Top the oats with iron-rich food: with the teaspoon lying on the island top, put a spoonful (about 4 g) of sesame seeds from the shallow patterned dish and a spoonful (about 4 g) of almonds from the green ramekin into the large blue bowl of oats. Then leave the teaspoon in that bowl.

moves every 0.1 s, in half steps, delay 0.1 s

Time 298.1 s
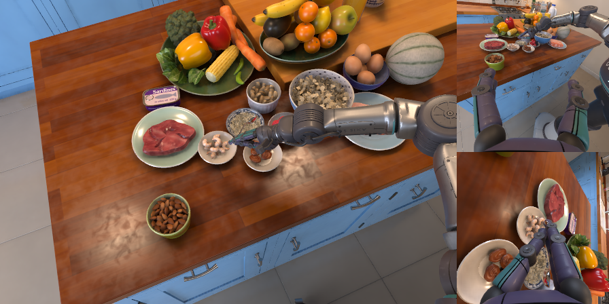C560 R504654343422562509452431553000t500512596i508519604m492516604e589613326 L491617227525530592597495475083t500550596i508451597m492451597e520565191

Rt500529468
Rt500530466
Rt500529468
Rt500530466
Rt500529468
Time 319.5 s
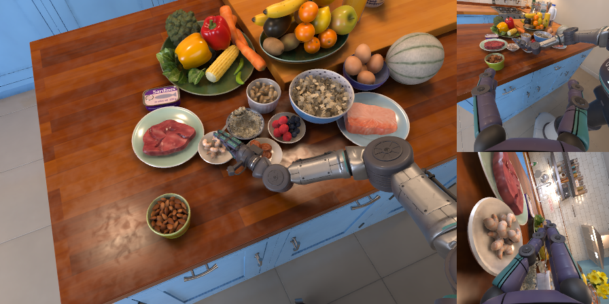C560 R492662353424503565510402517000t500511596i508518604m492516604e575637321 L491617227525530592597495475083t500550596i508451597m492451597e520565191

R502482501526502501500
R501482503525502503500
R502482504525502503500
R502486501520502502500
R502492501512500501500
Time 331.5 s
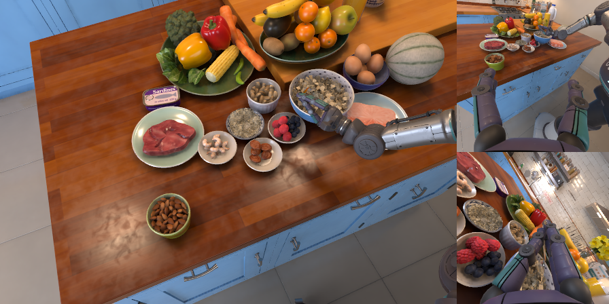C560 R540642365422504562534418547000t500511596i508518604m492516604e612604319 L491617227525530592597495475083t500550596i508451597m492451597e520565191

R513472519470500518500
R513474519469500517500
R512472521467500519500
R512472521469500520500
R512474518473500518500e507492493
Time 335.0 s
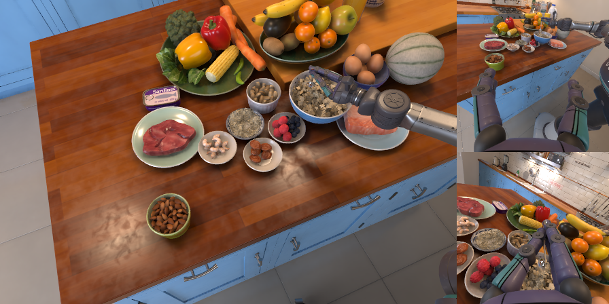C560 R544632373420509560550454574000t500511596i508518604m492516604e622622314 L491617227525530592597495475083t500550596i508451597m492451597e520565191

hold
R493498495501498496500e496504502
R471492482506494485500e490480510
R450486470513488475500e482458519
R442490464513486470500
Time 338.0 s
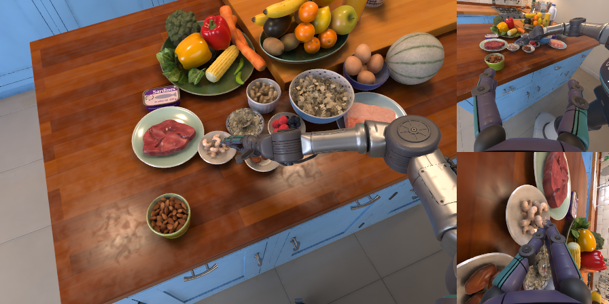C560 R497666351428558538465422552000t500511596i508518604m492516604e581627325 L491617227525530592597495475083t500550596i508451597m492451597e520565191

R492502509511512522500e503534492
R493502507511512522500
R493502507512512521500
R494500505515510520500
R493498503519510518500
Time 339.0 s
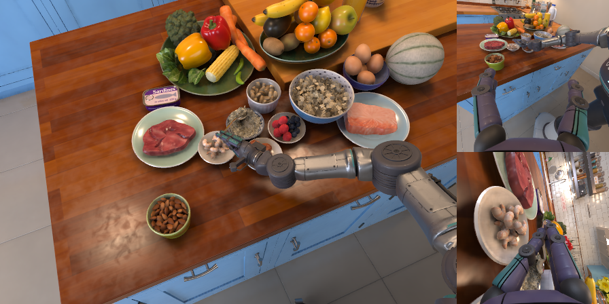C560 R493664354425518563499403526000t500511596i508518604m492516604e579641320 L491617227525530592597495475083t500550596i508451597m492451597e520565191

R500484500526504501500t501531466
R500482500528504502500
R500482500529504501500t501531466
R502482501527502499500
R503480502526502501500t501531466
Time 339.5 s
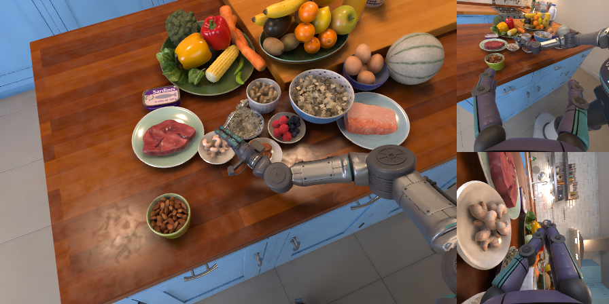C560 R493659354427500568500400501000t500511596i508518604m492516604e577642320 L491617227525530592597495475083t500550596i508451597m492451597e520565191

R503482502523502502500
R502490501513500502500t501531466
R500496500504500501500
Rt501531466
R500500500
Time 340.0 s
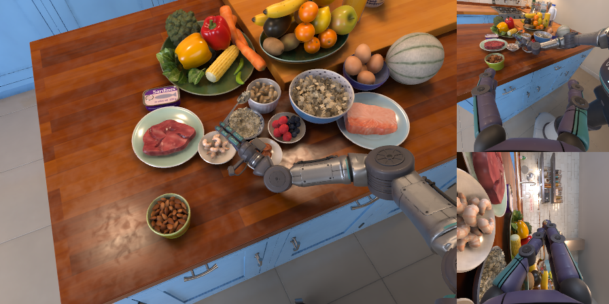C560 R494656354427490568501401487000t500511596i508518604m492516604e577642319 L491617227525530592597495475083t500550596i508451597m492451597e520565191

Rt501531466
hold
Rt501531466
hold
Rt501531466
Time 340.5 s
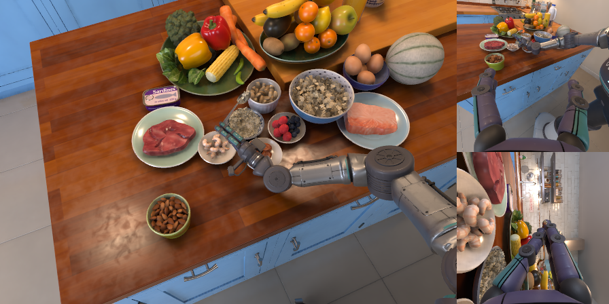C560 R494656354427490568501401487000t500511596i508518604m492516604e577642319 L491617227525530592597495475083t500550596i508451597m492451597e520565191

R503498499
R526494501t501531466e528498505
R557490506501500498500
R574488505503498499500t501531466
R577488505503498499500
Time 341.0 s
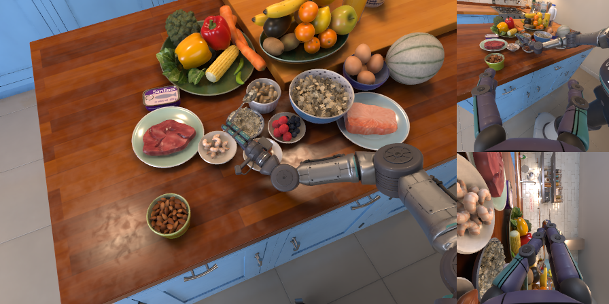C560 R502655355427491568501401487000t500511596i508518604m492516604e587639322 L491617227525530592597495475083t500550596i508451597m492451597e520565191

R576490506503498499500t501531466
R576494506501498498500
R577496505501498498500t501531466
R576494506503500499500
R576498506504498498500t501531466
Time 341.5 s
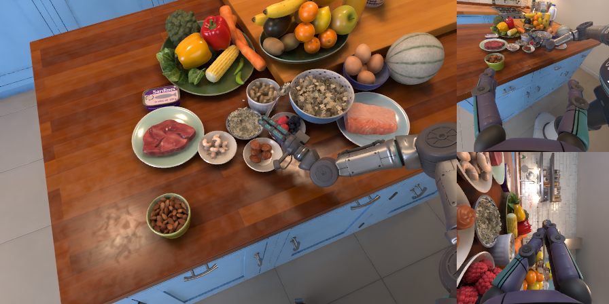C560 R523653357426490566500401485000t500511596i508518604m492516604e602625323 L491617227525530592597495475083t500550596i508451597m492451597e520565191

R576502506
R571500506496500502500t501531466
R561498506489500505500
R539496503480498511500t501531466
R518492503473498515500t501531466
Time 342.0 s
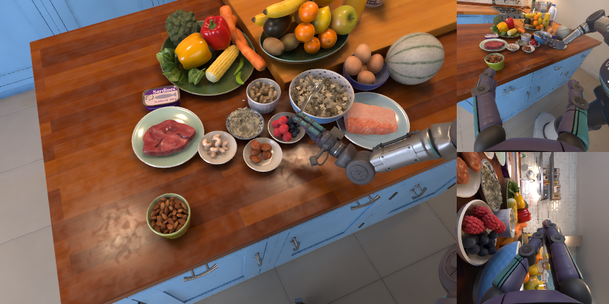C560 R541653359425492566502401489000t500511596i508518604m492516604e609614322 L492617227525530592597495475083t500550596i508451597m492451597e520565191

R505486503466500518500t501531466e502474497
R504482505466500518500t501531466
R504478508467500519500t501531466
R508474510468500522500t501531466
R508474510470500523500t501531466
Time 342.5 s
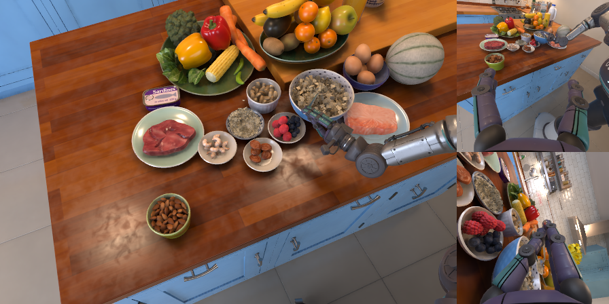C560 R543649360426499567519404520000t500511596i508518604m492516604e611606320 L491617227525530592597495475083t500550596i508451597m492451597e520565191

R508474510468500522500t501531466
R508472513468500522500t501531466
R511472515468500522500t501531466
R512472518468500522500t501531466
R513472519470500523500t501531466e508478489
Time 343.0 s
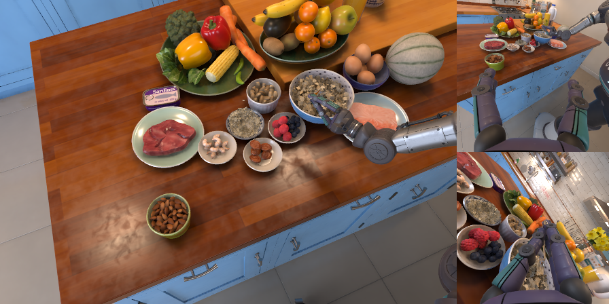C560 R546641364425504566538420548000t500511596i508518604m492516604e614601317 L491617227525530592597495475083t500550596i508451597m492451597e520565191

R515470520470500523500t501531466
R515470520468500522500t501531466
R515470520468500522500t501531466
R513472519469500520500t501531466
R510482514478500514500t501531466
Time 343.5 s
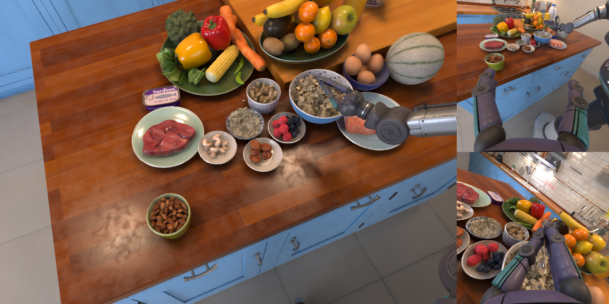C560 R549634369424509564551447568000t500511596i508518604m492516604e618597314 L492617227525530592597495475083t500550596i508451597m492451597e520565191

R504492505t501531466
Rt501531466
Rt501531466
R498500499t501531466
R473494476503500499500t501531466
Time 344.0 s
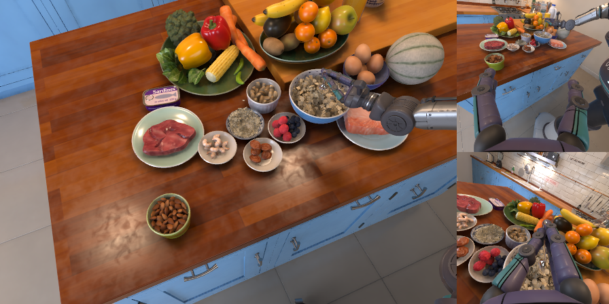C560 R550632371423510564553454571000t500511596i508518604m492516604e618597313 L491617227525530592597495475083t500550596i508451597m492451597e520565191

R438486445507498497500t501531466e480486508
R423484429508496496500t501531466e469484513
R420486425508496496500t501531466
R420490425507496497500t501531466
R420494425505496496500t501531466e476556532
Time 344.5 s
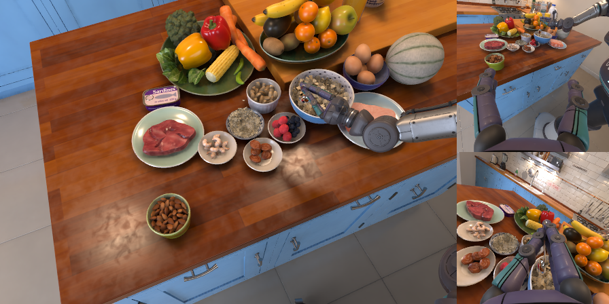C560 R533629355422508562550449569000t500511596i508518604m492516604e611596317 L491617227525530592597495475083t500550596i508451597m492451597e520565191

R422500426506496495500t501531466e475596536
R422502426508496496500t501531466e457622534
R421504428508496496500t501531466e434628525
R419504427509496494500t501531466e413610513
R417504423509494494500t501531466e398580502
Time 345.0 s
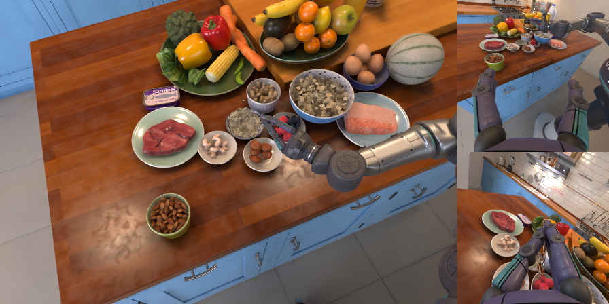C560 R512629335421507560546443568000t500511596i508518604m492516604e596626325 L492617227525530592597495475083t500550596i508451597m492451597e520565191

R419504424508494496500t501531466e394552495
R419504424508496496500t501531466e389540484
R420504425508496496500t501531466e393536472
R420506425507494497500t501531466e400532462
R420508425507496497500t501531466e405526454
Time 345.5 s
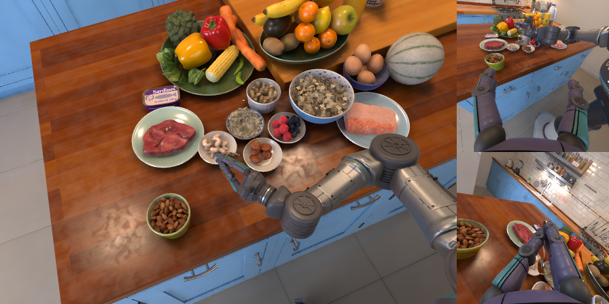C560 R489630314418507557541436565000t500511596i508518604m492516604e567638319 L491617227525530592597495475083t500550596i508451597m492451597e520565191

R422512426508496496500t501531466e410518447
R422514426508496496500t501531466e418512443
R422518426507496497500t501531466e424508437
R422518426505496496500t501531466e430504429
R424518427505496496500t501531466
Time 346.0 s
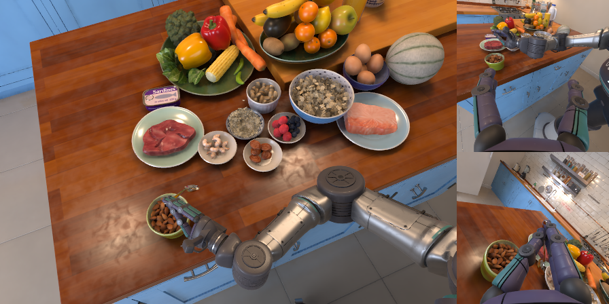C560 R467634294417506555536431562000t500511596i508518604m492516604e545641302 L491617227525530592597495475083t500550596i508451597m492451597e520565191

R425520429508494496500t501531466i499461484m499462484
R450514453t501531466i499461484
R481504482t501531466i499461484m499462484
Rt501531466i499461484m499462484
Rt501531466i499461484m499462484
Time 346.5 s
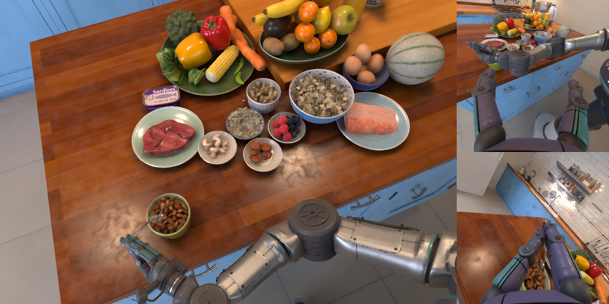C560 R454638281415505553533427560000t500511596i508518604m492516604e536639290 L491617227525530592597495475083t500550596i508451597m492451597e520565191

Rt501531466i499461484m499462484
R502500501t501531466i499461484m499462484
R504514505496500502500t501531466i499461484m499462484
R506534509489500505500t501531466i499461484m499462484
R504536508491500503500t501531466i499461484m499462484
R503526507t501531466i499461484m499462484
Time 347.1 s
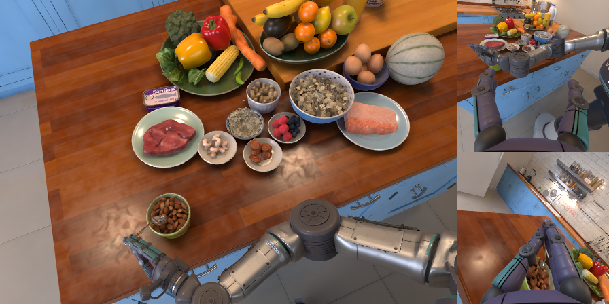C560 R455642283415506552534431564000t500511596i508518604m492516604e538642291 L491617227525530592597495475083t500550596i508451597m492451597e520565191

R502522504t501531466i499461484m499462484
R502522501503500499500t501531466i499461484m499462484
R502522501506500499500t501531466i499461484m499461484
R502522501506500499500t501531466i499461484m499461484e505514493
R501520503509500494500t501531466i499461484m499461484
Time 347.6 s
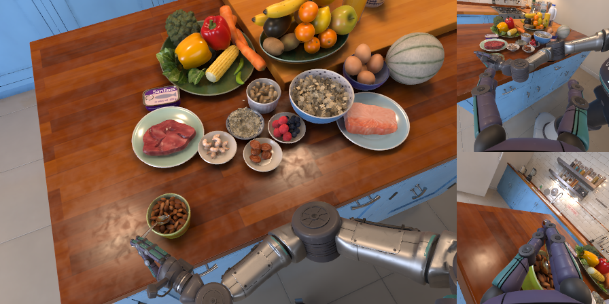C560 R455649283415506552534430562000t500511596i508517604m492517604e539644290 L491617227525530592597495475083t500550596i508451597m492451597e520565191

R502520504516500491500t501531466i499461484
R502520504518500491500t501531466i499461484
R502522504520500492500t501531466i499461484m499461484
R502522504521500490500t501531466i499461484m499461484
R502520504521500490500t501531466i499461484m499461484
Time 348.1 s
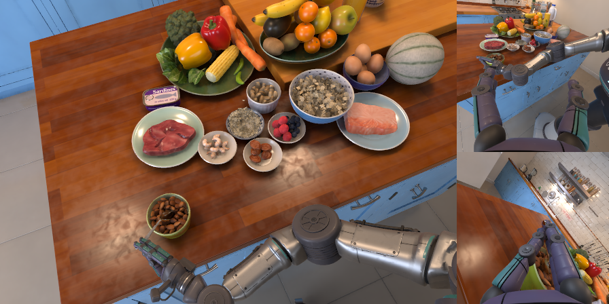C560 R456655284415503553528418550000t500511596i508517604m492517604e539645290 L491617227525530592597495475083t500550596i508451597m492451597e520565191

R502520504521500490500t501531466i499461484m499461484
R502520504522500489500t501531466i499461484m499461484
R502518504522500489500t501531466i499461484m499461484
R502518504524500490500t501531466i499461484m499461484
R502516504524500490500t501531466i499461484m499461484
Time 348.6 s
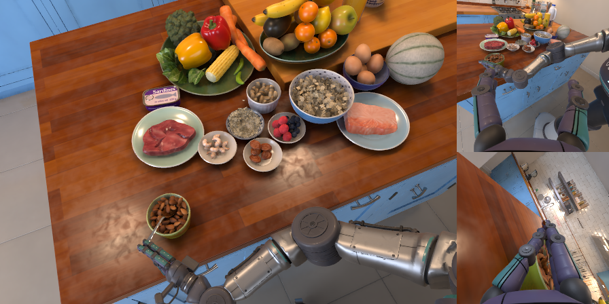C560 R456660285416500554520407531000t500511596i508517604m492517604e539646289 L491617227525530592597495475083t500550596i508451597m492451597e520565191

R502514504524500490500t501531466i499461484m499461484
R502512501524502490500t501531466i499461484m499461484
R500510500525502493500t501531466i499461484m499461484
R499506502525500493500t501531466i499461484e500508490
R501506503525500493500t501531466i499461484
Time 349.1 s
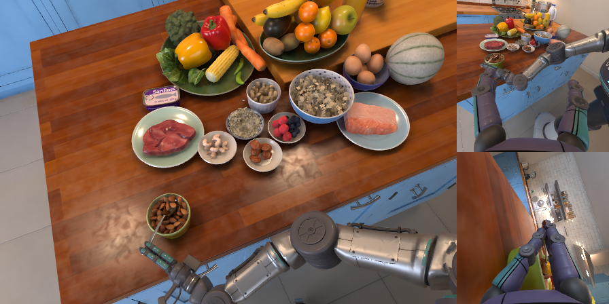C560 R456664286416495554512401508000t500511596i508517604m492517604e539646287 L491617227525530592597495475083t500550596i508451597m492451597e520565191

R502502501526502494500t501531466i499461484m499461484
R501496503526502494500t501531466i499461484m499461484
R499492502525500495500t501531466i499461484m499461484
R501490503525500495500t501531466i499461484m499461484
R501492503517500497500t501531466i499461484m499461484
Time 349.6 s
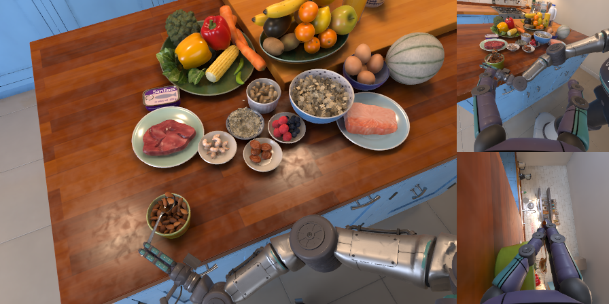C560 R456663286416486552506401484000t500511596i508517604m492517604e538646286 L491617227525530592597495475083t500550596i508451597m492451597e520565191

Rt501531466i499461484m499461484
Rt501531466i499461484m499461484
Rt501531466i499461484m499461484
Rt501531466i499461484m499461484
Rt501531466i499461484m499461484
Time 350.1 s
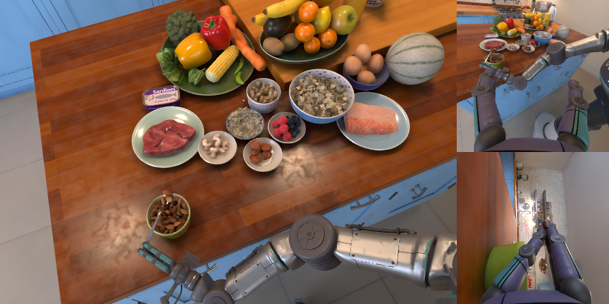C560 R456662287416485551505402479000t500511596i508517604m492517604e538646286 L491617227525530592597495475083t500550596i508451597m492451597e520565191

R502498501t501531466i499461484m499461484
R509490508503500507500t501531466i499461484m499461484
R517482517505500511500t501531466i499461484m499461484
R522480520505500511500t501531466i499461484m499461484
R526480523505500511500t501531466i499461484m499461484
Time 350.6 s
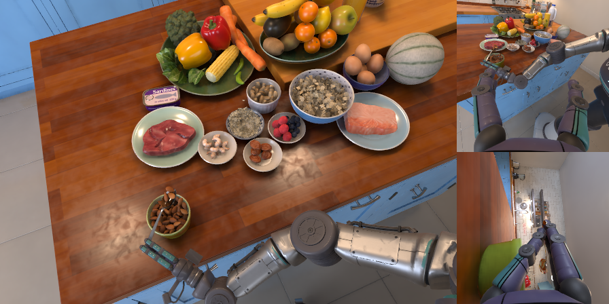C560 R459660289417479551510403478000t500511596i508517604m492517604e540645291 L491617227525530592597495475083t500550596i508451597m492451597e520565191

R534480528503502509500t501531466i499461484m499461484
R543480537503502507500t501531466i499461484m499461484
R547478540502502504500t501531466i499461484m499461484
R549480541502502504500t501531466i499461484m499461484e542494551
R551484543t501531466i499461484m499461484
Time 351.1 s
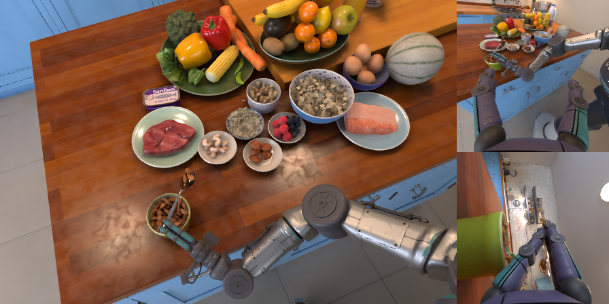C560 R469654298419473552516405475000t500511596i508517604m492517604e549643304 L491617227525530592597495475083t500550596i508451597m492451597e520565191

R552486544501504503500t501531466i499461484m499461484
R557488547t501531466i499461484m499461484
R563492553502504501500t501531466i499461484m499461484
R566496556t501531466i499461484m499461484
R566496556500504500500t501531466i499461484m499461484
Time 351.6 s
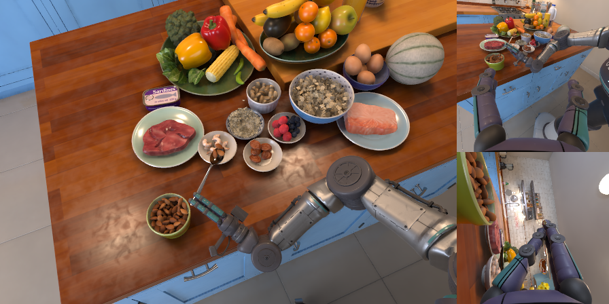C560 R485651312421471554517405474000t500511596i508517604m492517604e563639317 L491617227525530592597495475083t500550596i508451597m492451597e520565191

R568496557t501531466i499461484m499461484e569484531
R569496555500504500500t501531466i499461484m499461484
R569498555500504500500t501531466i499461484m499461484
R566498556500504500500t501531466i499461484m499461484
R566498556500504500500t501531466i499461484m499461484
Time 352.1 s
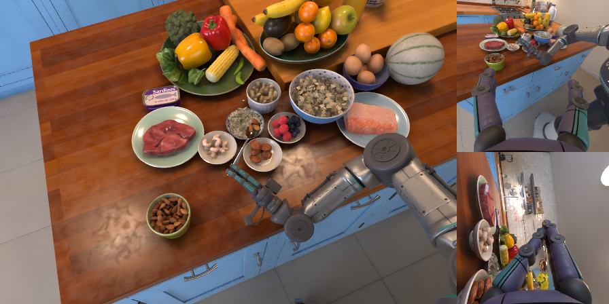C560 R504651327423471556516405473000t500511596i508517604m492517604e581633324 L491617227525530592597495475083t500550596i508451597m492451597e520565191

R569498555t501531466i499461484m499461484
R566498553500504500500t501531466i499461484m499461484
R562500551498504499500t501531466i499461484m499461484
R561502549497504498500t501531466i499461484m499461484
R559504548496504499500t501531466i499461484m499461484
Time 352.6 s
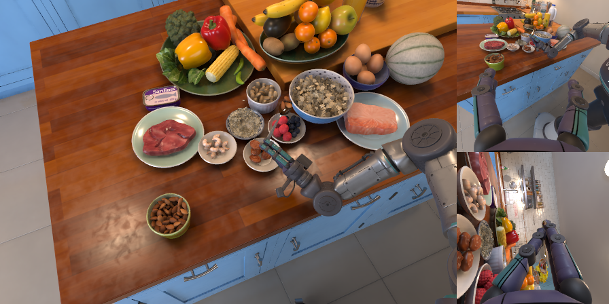C560 R521651342424472559515405474000t500511596i508517604m492517604e597625325 L491617227525530592597495475083t500550596i508451597m492451597e520565191

R559506548496504499500t501531466i499461484m499461484
R560504547494502498500t501531466i499461484m499461484
R552502541488502499500t501531466i499461484m499461484
R543502532482502502500t501531466i499461484m499461484
R527498521474500506500t501531466i499461484m499461484
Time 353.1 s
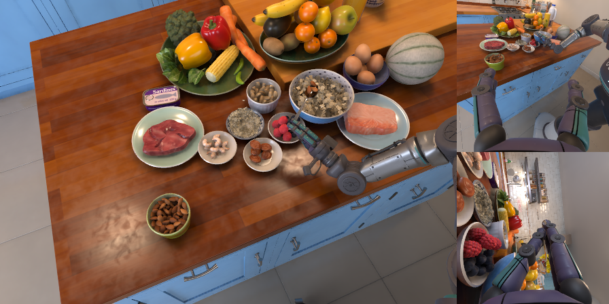C560 R536652354426478563513403482000t500511596i508517604m492517604e607620322 L492617227525530592597495475083t500550596i508451597m492451597e520565191

R511496508467500509500t501531466i499461484m499461484
R505490503466498510500t501531466i499461484m499461484
R507484505466498513500t501531466i499461484m499461484
R507480507465498515500t501531466i499461484m499461484
R507476507466498518500t501531466i499461484m499461484
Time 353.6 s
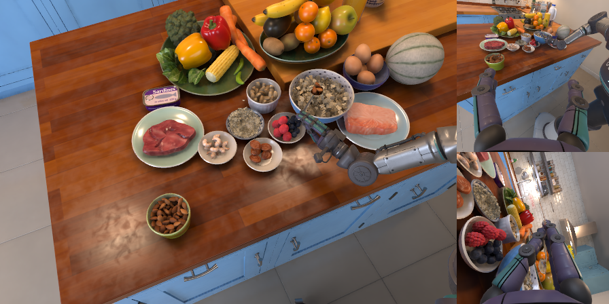C560 R540650357426491567523403512000t500511596i508517604m492517604e613616320 L491617227525530592597495475083t500550596i508451597m492451597e520565191

R509474508466498518500t501531466i499461484m499461484
R508474510466498518500t501531466i499461484m499461484e519478487
R508472513466498518500t501531466i499461484m499461484
R511472515467498519500t501531466i499461484m499461484
R513470519469498520500t501531466i499461484m499461484
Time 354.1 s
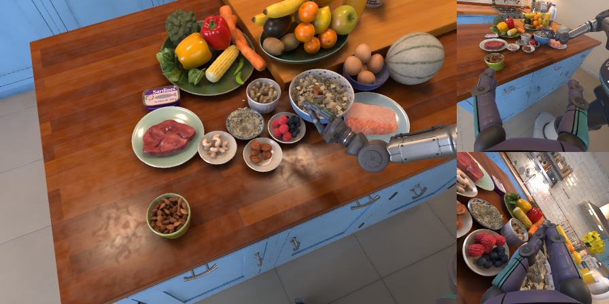C560 R542643360426501567537418542000t500511596i508517604m492517604e618611317 L491617227525530592597495475083t500550596i508451597m492451597e520565191

R515470520469500520500t501531466i499461484m499461484
R515470520467500519500t501531466i499461484m499461484
R513470519467498519500t501531466i499461484m499461484
R513470519468498522500t501531466i499461484m499461484
R513472519469500520500t501531466i499461484m499461484
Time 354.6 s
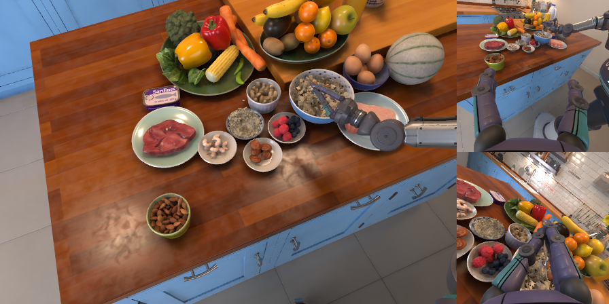C560 R546635366424507565550442565000t500511596i508517604m492517604e623610313 L491617227525530592597495475083t500550596i508451597m492451597e520565191

R510482514479500512500t501531466i499461484m499461484
Rt501531466i499461484m499461484
Rt501531466i499461484m499461484
Rt501531466i499461484m499461484
R500500500503500499500t501531466i499461484m499461484
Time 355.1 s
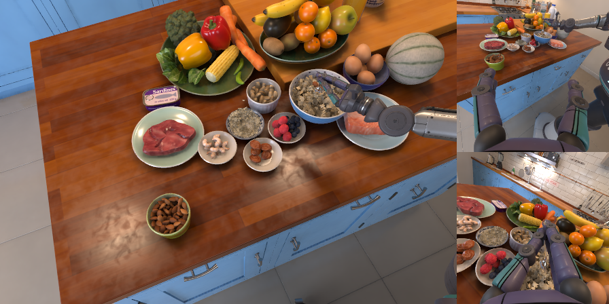C560 R547632368423509564554455571000t500511596i508517604m492517604e624610312 L491617227525530592597495475083t500550596i508451597m492451597e520565191

R500506500510498490500t501531466i499461484m499461484
R500514500519496479500t501531466i499461484m499461484
R501518503525494474500t501531466i499461484m499461484
R501520503527494472500t501531466i499461484m499461484
R501520503527494472500t501531466i499461484m499461484
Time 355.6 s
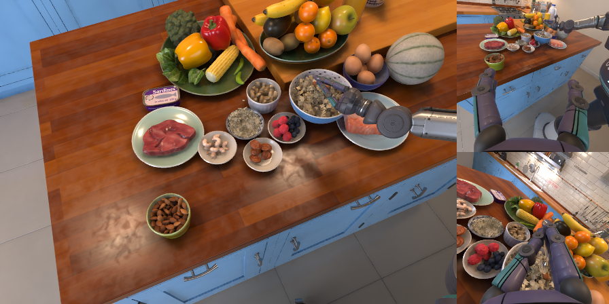C560 R547636368423512562541434563000t500511596i508517604m492517604e623610313 L491617227525530592597495475083t500550596i508451597m492451597e520565191

R501520503525494471500t501531466i499461484m499461484
R503522502521492470500t501531466i499461484m499461484
R506522502519490469500t501531466i499461484m499461484
R509524504517490468500t501531466i499461484m499461484
R508526506516490467500t501531466i499461484m499461484
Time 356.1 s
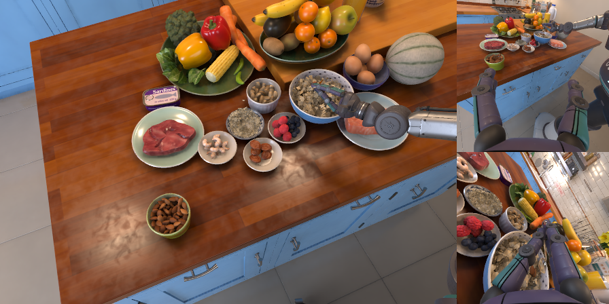C560 R549642369423521560515415550000t500511596i508517604m492517604e622609314 L492617227525530592597495475083t500550596i508451597m492451597e520565191

R508528506514488469500t501531466i499461484m499461484
R509526504513488470500t501531466i499461484m499461484
R506516502509494480500t501531466i499461484m499461484
Rt501531466i499461484m499461484
Rt501531466i499461484m499461484
